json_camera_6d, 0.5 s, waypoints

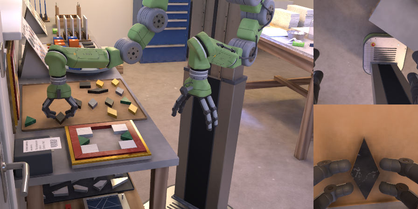R -390 51 1507, -5 92 40, 97 -5 22, 35, tips 18 -26 130, 18 25 130, -18 26 131, -18 -25 130. L 129 47 1277, -5 92 40, -76 -29 59, 126, tips 18 74 147, 18 -74 147, -18 -74 147, -18 74 147. Base. Camera 682, 5 -92 -40
{"right": {"position": [-0.390, 0.051, 1.507], "rotation": [-0.218, -0.398, 0.891, 0.975, -0.046, 0.218], "gripper": 0.035, "thumb": [0.018, -0.026, 0.130], "index": [0.018, 0.025, 0.130], "middle": [-0.018, 0.026, 0.131], "ring": [-0.018, -0.025, 0.130]}, "left": {"position": [0.129, 0.047, 1.277], "rotation": [-0.653, 0.274, -0.706, -0.756, -0.293, 0.585], "gripper": 0.126, "thumb": [0.018, 0.074, 0.147], "index": [0.018, -0.074, 0.147], "middle": [-0.018, -0.074, 0.147], "ring": [-0.018, 0.074, 0.147]}, "base": [0.000, 0.000, 0.000]}

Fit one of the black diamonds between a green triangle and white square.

{"right": {"position": [-0.390, 0.054, 1.509], "rotation": [-0.218, -0.398, 0.891, 0.975, -0.046, 0.218], "gripper": 0.022, "thumb": [0.018, -0.019, 0.130], "index": [0.018, 0.018, 0.130], "middle": [-0.018, 0.019, 0.131], "ring": [-0.018, -0.018, 0.130]}, "left": {"position": [0.129, 0.047, 1.277], "rotation": [-0.653, 0.275, -0.706, -0.756, -0.294, 0.585], "gripper": 0.126, "thumb": [0.018, 0.074, 0.147], "index": [0.018, -0.074, 0.147], "middle": [-0.018, -0.074, 0.147], "ring": [-0.018, 0.074, 0.147]}, "base": [0.000, 0.000, 0.000]}
